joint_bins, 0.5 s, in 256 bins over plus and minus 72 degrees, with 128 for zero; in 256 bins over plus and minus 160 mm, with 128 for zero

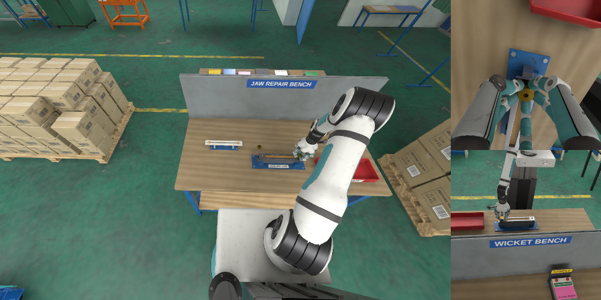R joints 28 52 94 0 34 -166, 560 -261 96, 0 0 -100, -74 68 0, 22, tips 0 -19 145, 19 -6 146, 11 15 146, -12 16 146, -19 -6 146. Torso joints 869. Base. Camera 15 187 944, 56 1 -83, 3 -100 0

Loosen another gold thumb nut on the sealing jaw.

128 128 128 128 128 162 42 128 117 133 144 123 136 137 139 135 117 139 135 113 125 136 128 128 128 128
